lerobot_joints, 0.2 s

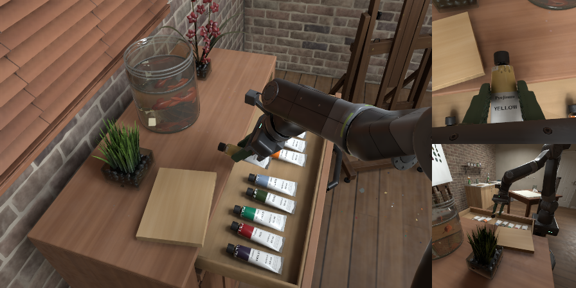R joints 44 26 85 36 44 118, 484 -360 1009, 63 -4 -78, -6 -100 0, 34. Torso joints 403. Camera 318 196 1634, 26 -65 -72, -94 -33 -5
{"j1.pos": 44.5, "j2.pos": 25.7, "j3.pos": 84.8, "j4.pos": 36.4, "j5.pos": 44.2, "j6.pos": 117.7, "grip.pos": 31, "t1.pos": 402.7}

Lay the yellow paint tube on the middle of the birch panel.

{"j1.pos": 38.0, "j2.pos": 25.0, "j3.pos": 86.3, "j4.pos": 34.3, "j5.pos": 40.2, "j6.pos": 124.2, "grip.pos": 28, "t1.pos": 402.8}
